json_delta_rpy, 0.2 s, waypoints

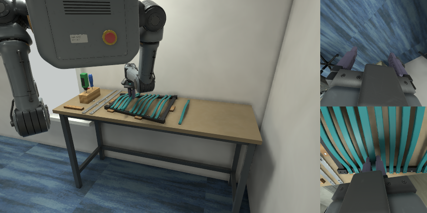R 519 -268 88, 0 0 -100, -62 -78 0, 16. L 259 294 133, 0 0 -100, 0 -100 0, 94. Base. Camera -797 54 641, 84 -34 -42, -38 -93 0

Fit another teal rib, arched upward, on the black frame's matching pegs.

{"right": {"position": {"x": 33.5, "y": -26.2, "z": -20.6}, "grip": 0.00}, "left": {"position": {"x": 0.0, "y": -0.1, "z": 0.0}}, "base": {"forward": -0.1, "left": -0.1, "turn_left": 0.0}}
